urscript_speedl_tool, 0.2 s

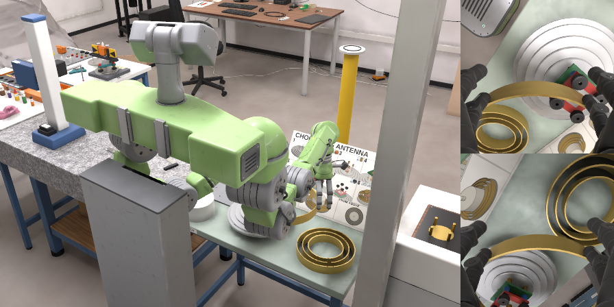R 303 972 1354, 1 100 -1, 5 -1 -100, 111, tips 18 -64 146, 18 64 147, -18 64 146, -18 -65 146. L 47 974 1342, 0 100 -1, -5 1 100, 112, tips 19 64 147, 18 -64 147, -18 -65 146, -18 65 147. Base. Camera 1139, -1 50 86, 100 2 0

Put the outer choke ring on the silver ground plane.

speedl(in_tool([-0.167, -0.151, 0.006, 0.01, 0.00, 0.04]), a=5) # right
rq_move(29) # right
set_thumb([0.000, 0.000, 0.000]) # right
set_index([0.000, 0.000, 0.000]) # right
set_middle([0.000, -0.006, -0.002]) # right
set_ring([0.000, 0.000, 0.000]) # right
speedl(in_tool([0.168, 0.160, 0.007, 0.01, 0.00, 0.04]), a=5) # left
rq_move(29) # left
set_thumb([0.000, 0.000, 0.000]) # left
set_index([0.000, 0.000, 0.000]) # left
set_middle([0.000, 0.000, 0.000]) # left
set_ring([0.000, 0.000, 0.000]) # left
set_base([0.000, 0.000, 0.00])
